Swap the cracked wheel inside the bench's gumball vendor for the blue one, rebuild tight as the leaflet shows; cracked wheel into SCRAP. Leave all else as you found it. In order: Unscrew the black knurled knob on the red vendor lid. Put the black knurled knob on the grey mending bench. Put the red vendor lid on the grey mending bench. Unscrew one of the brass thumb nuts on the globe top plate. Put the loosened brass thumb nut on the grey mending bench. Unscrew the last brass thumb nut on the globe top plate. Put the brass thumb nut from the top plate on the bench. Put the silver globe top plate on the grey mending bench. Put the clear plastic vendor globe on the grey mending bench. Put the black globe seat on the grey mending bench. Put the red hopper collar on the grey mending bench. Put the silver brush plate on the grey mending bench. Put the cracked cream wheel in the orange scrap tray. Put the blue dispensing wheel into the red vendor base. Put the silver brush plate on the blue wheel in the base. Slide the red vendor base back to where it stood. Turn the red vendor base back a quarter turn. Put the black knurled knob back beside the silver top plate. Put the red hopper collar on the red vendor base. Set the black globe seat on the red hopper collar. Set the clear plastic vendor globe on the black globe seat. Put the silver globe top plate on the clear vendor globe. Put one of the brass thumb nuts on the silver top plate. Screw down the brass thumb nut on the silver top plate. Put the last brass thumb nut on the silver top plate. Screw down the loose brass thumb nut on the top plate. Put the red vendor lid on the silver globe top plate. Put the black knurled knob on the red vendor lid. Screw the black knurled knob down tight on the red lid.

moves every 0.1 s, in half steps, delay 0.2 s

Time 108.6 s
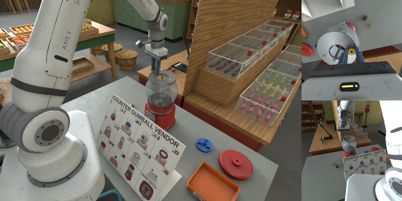C539 R504598437500600500436500577024e460490373

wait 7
R500498500500500500510
R500498500500500500508
hold
hold
R500500500500526500500
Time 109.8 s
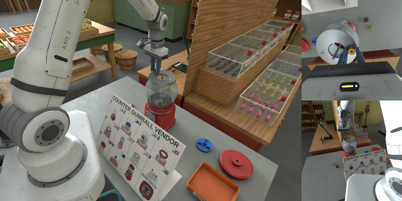C539 R504598437500600500432500574031e460490373

R500500500500574500500
R500500500500608500500
R499500498498618501500
R499498498498620501500
R500500500500620500500
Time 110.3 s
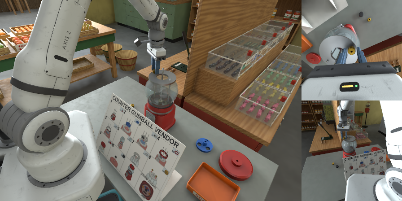C539 R504598437500600500473500596032e460490373

R500500500500620500500
R500500500500620500500
R500498500498620501500
R500500500498620501500
R500500500500620500500
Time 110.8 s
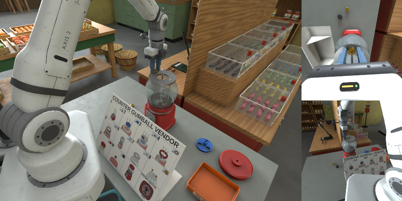C539 R504598437500600500575500566032e460490372

R500500500500620500500
R500498500498620501500
R500500500498620501500
R500500500498620501500
R499500498500620500500
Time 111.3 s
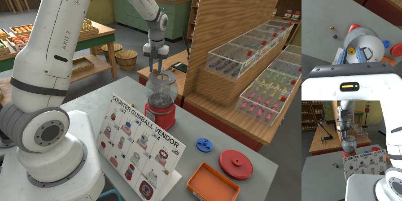C539 R504598437500600500592500461032e460490372

R499500498500620500500
R500500500500620500500
R500500500498620501500
R500500500498620501500
R500498500500620500500
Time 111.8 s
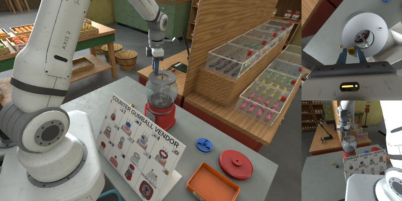C539 R504598437500600500505500400032e460490372

R500498500500620500500
R500500500500620500500
R500500500500620500500
R500500500498620501500
R500500500498620501500
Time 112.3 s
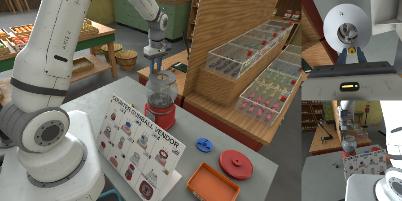C539 R504598437500600500412500452032e460490373

R500500500500594500469
R499500498499546498500
R499498498
R500498500500500500500
hold
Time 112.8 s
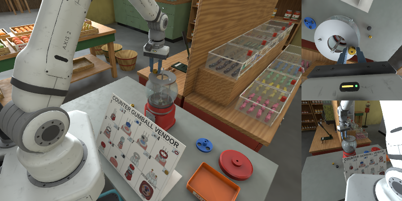C539 R504598437500600500407500536025e460490373

hold
R500498500500472500500
R500498500500426500500
R500498500500392500500
R500498500501382502500
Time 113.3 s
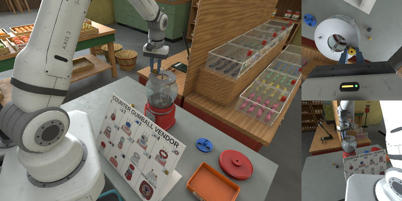C539 R504598437500600500402500522023e460490373

R500498500503380500500
R500498500503380500500
R500498500500380500500
R500498500500380500500
R501498502502380499500
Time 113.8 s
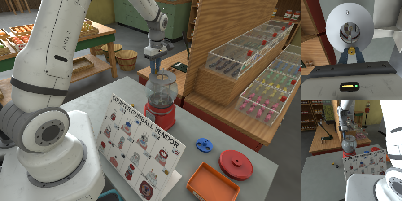C539 R504598437500600500436500423023e460490372

R501498502502380499500
R501498502502380499500
R501498502503380500500
R501498502503380500500
R501498502502380499500
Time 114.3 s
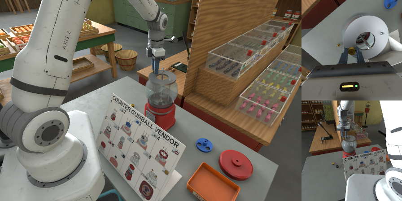C539 R504598437500600499542499409023e460490373

R501498502502378499500
R501498502503378500500
R501498502503380500500
R501498502503380500500
R501498502502380499500
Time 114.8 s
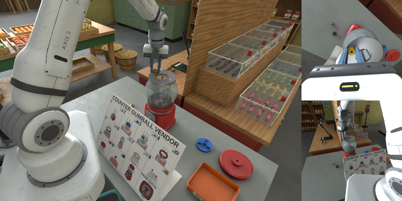C539 R504598437500600500600500499023e460490373

R501498502502380499500
R501498502502380499500
R501498502502380499500
R501498502503380500500
R500498500503380500500
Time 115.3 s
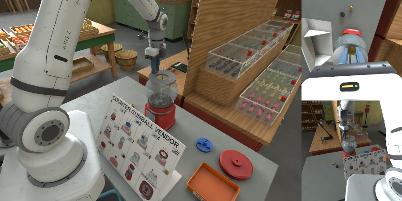C539 R504598437500600499545501589023e460490373

R500498500503380500500
R500498500502380499500
R500498500502406499500
R500498500502454499500
hold
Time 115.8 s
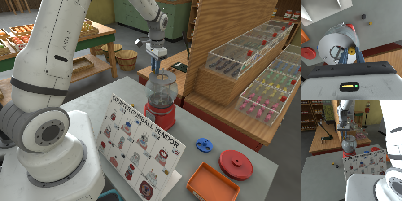C539 R504598437500600499441501581023e460490373

hold
R500498500501500502510
R500498500501500502509
hold
hold
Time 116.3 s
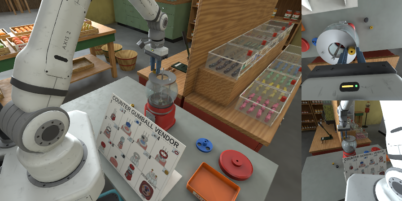C539 R504598437500600500432500573031e460490372

R500500500500508500500
R500500500499550498500
R500500500499594498500
R500500500500616500500
R500500500500620500500
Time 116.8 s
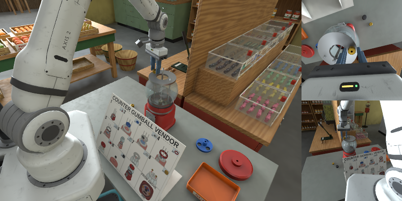C539 R504598437500600500453500588032e460490372

R500500500498620501500
R500500500498620501500
R500500500500620500500
R499500498500620500500
R499500498500620500500
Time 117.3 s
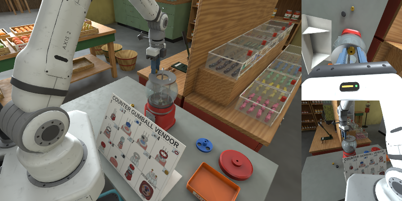C539 R504598437500600500558500581032e460490373

R500500500498620501500
R500500500498620501500
R500500500500620500500
R500498500500620500500
R500498500498620501500
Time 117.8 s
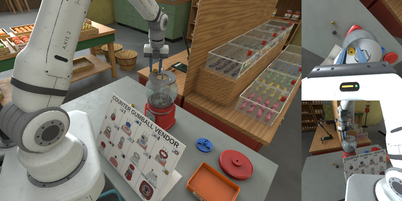C539 R504598437500600500599500483032e460490373

R500500500498620501500
R500500500500620500500
R499500498500620500500
R499500498500620500500
R500500500498620501500
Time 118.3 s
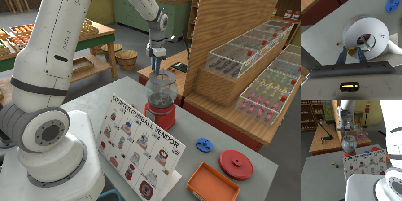C539 R504598437500600500527500404032e460490372

R501500502498620501500
R500500500500620500500
R499500498500620500500
R500498500500620500500
R500498500500620500500
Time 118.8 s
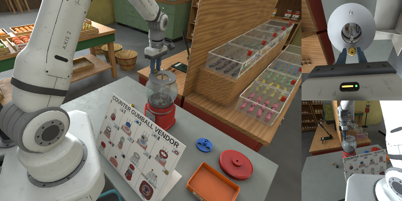C539 R504598437500600500425500434032e460490373

R500500500498620501500
R500500500498612501468
R500500500500570500500
hold
R500500500499504498500
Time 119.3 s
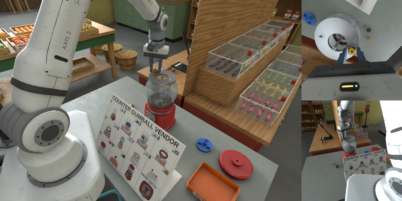C539 R504598437499600500405499532026e461490373

R500500500499492498500
R500500500500450500500
R500500500500404500500
R500500500500384500500
R502500499502380499500
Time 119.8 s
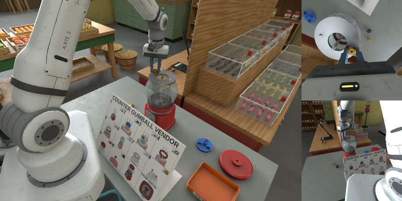C539 R504598437500600500401500512023e460490373

R502500499502380499500
R502500499500380500500
R502500499500380500500
R503500500500380500500
R503500500500380500500
